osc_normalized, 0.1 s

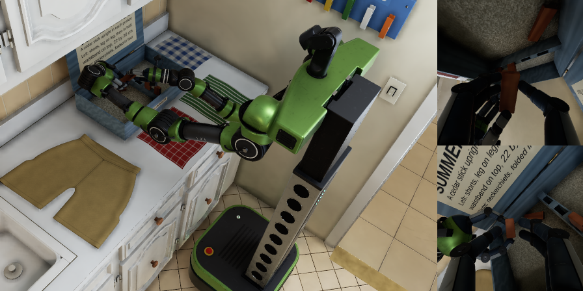R 731 85 185, 87 12 -47, -24 -74 -63, 27, tips 0 -23 145, 12 22 146, -12 22 146. L 762 116 154, -22 -69 -69, 86 -46 19, 25, tips 0 21 145, 12 -21 146, -12 -22 146. Base. Camera -259 1169 1539, 28 -58 -77, -79 -59 15

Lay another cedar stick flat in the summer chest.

[0.000, 0.000, 0.000, 0.000, 0.000, 0.000, 0.61, 0.000, 0.022, -0.001, 0.000, -0.022, -0.001, 0.000, -0.014, 0.003, 0.000, 0.000, 0.000, 0.000, 0.000, 0.000, 0.83, 0.000, 0.000, 0.000, 0.000, 0.000, 0.000, 0.000, 0.000, 0.000, 0.000, 0.000, 0.000]
